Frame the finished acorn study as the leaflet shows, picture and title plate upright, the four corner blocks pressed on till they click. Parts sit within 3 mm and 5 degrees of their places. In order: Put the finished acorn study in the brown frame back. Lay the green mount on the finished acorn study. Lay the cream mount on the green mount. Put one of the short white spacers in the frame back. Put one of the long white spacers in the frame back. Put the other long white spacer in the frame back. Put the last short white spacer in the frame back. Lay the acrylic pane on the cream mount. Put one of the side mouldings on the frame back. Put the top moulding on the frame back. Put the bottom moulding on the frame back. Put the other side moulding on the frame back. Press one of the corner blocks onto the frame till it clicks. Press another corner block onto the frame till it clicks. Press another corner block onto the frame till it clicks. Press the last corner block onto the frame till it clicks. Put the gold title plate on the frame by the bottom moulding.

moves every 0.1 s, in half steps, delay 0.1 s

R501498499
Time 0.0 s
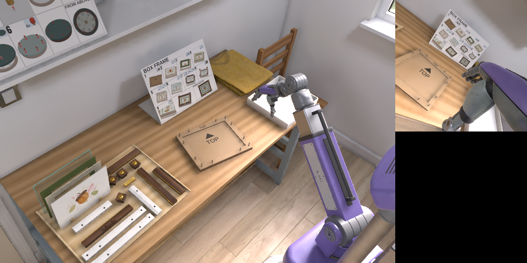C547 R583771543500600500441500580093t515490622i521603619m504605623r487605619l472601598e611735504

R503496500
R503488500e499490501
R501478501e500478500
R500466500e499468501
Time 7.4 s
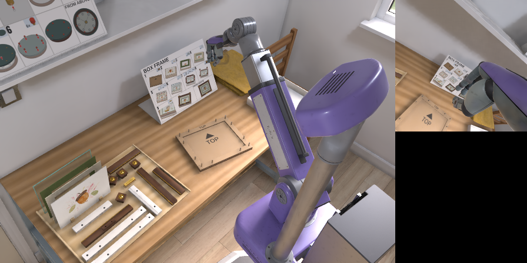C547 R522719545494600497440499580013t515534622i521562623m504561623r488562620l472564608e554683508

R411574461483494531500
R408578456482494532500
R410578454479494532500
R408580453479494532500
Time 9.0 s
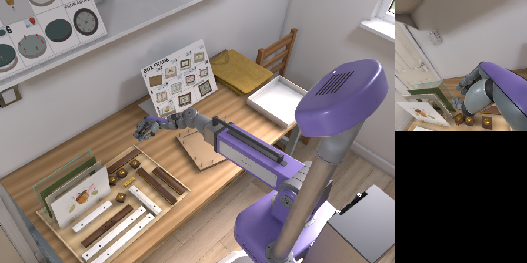C547 R451787502434541437429494571013t515534622i521562623m504561623r488562620l472564608e523766498

R442608445463492529500
R445602448466494526500
R447590448472494523500
R455564452482496514500
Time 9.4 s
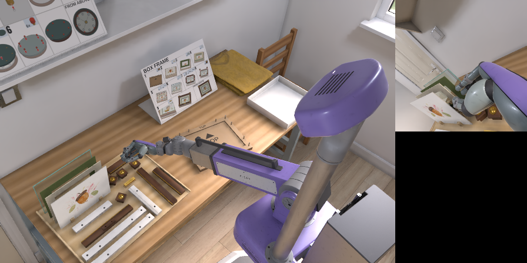C547 R439807491432511427427497568013t515534622i521562623m504561623r488562620l472564608e511796494

R462540455492498506500
R469522462
R476514470
R486506482
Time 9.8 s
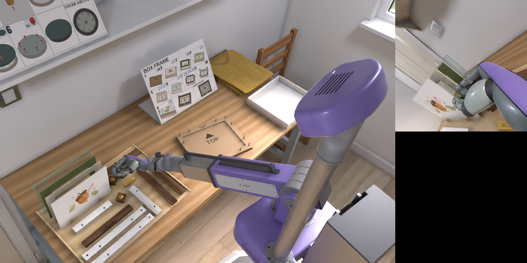C547 R430817481433500425425498567013t515534622i521562623m504561623r488562620l472564608e503809488

hold
hold
hold
hold
R494502500
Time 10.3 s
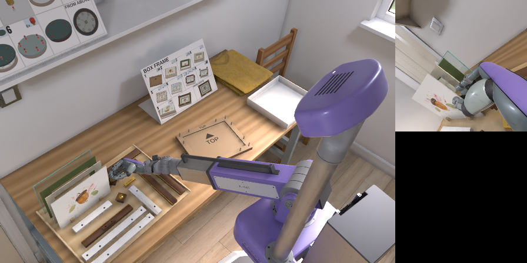C547 R428818479433500425425498567013t515534622i521562623m504561623r488562620l472564608e501810486

R487504499500502500500
R481502491
R480500480
R482498478
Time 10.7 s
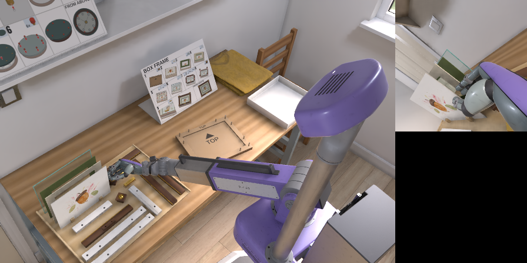C547 R425819478433500426426498567013t515534622i521562623m504561623r488562620l472564608e499811485

R486498482
R491498489
hold
hold
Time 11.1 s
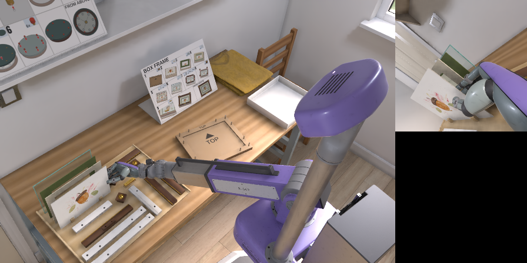C547 R422819475433500426426498567013t515534622i521562623m504561623r488562620l472564608e496811482

hold
R503496500
hold
R503496500
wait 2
Rt500503500i500496499m500497500r500495500l500498500
Rt500505500i500495499m500496500r500494500l500496500
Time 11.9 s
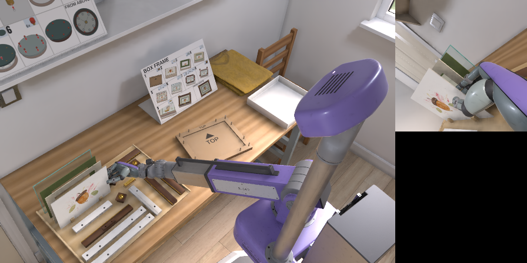C547 R422819475433500426426498567013t515534622i521562623m504561623r488562620l472564608e496811482

Ri500496499m500496500r500494500
Rt500504500i500501500m500496500r500494499l500496500
Rt500504500i500498499m500496500l500497500
R503496500t500504500i500502500m500496500r500499500l500496500
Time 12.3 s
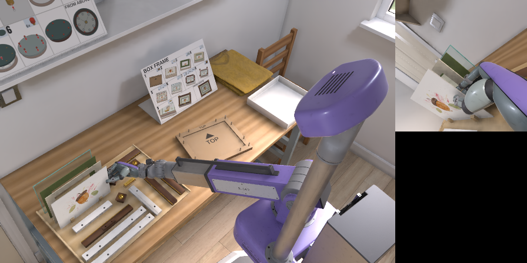C547 R422819475433500426426498567004t515538622i521557622m504557623r487555620l472560608e496811482

Rt500504500i500502501m500495500l501496500
Rt500499500i500504501m500501500l501496499
Ri500502501
Ri500499500m500501499
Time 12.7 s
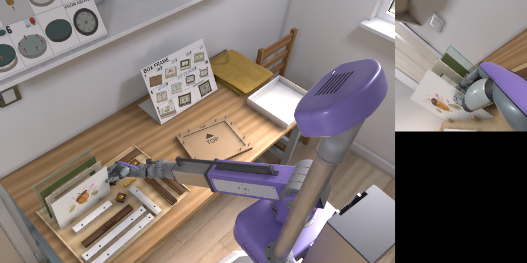C547 R422818475433500426426498567002t515540622i521560622m504555624r487555620l473555607e496811482

Ri500496499
Ri500495499m500499500l500501501
R503498500503500503500
R501498501505500507500
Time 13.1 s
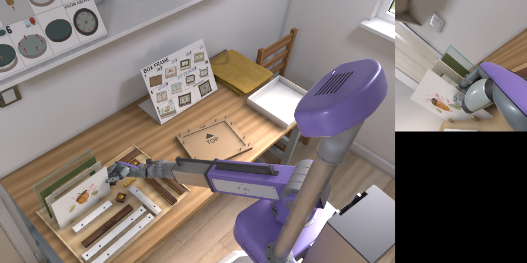C547 R422818475433500426426498567003t515539622i521557622m504556623r487555620l473554607e496811482

R501498501508500509500i500496499l500498500
R503498500511500512500t501508497m500497499r500497499
R503498500511500512500t503522490i499490496m500493497r501496498l500497499
R503498500509500511500t505533481i499483493m501490495r501494498
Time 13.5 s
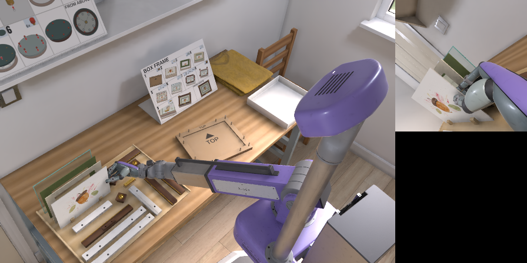C547 R422818475433500426426490567000t515540622i521555621m504555623r487554620l473554607e495813482

R503490500505500510500t505533479i498480491m501490494
R501474501500500508500t505532480i500479491
R503460500498498506500m501490495
R503454500495498506500
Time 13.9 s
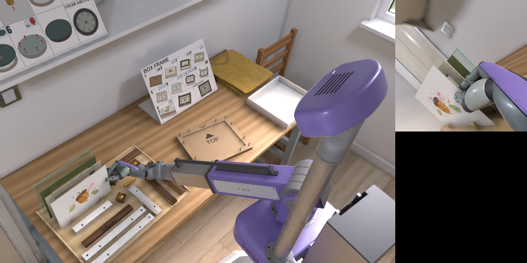C547 R422815475433498426427482566000t517543621i521555621m504553622r488551619l473552606e495812483

R513452512493498505500t503531480
R529454531493498505500
R550460552
R566466570
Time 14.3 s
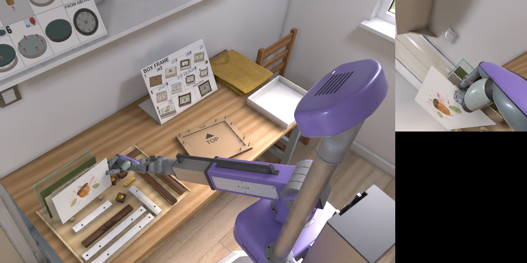C547 R425807477434494425427483566000t517543621i522555621m506553622r488551619l473552606e497807485

R575470578
R578470580500500503500
R577472579
R575472581
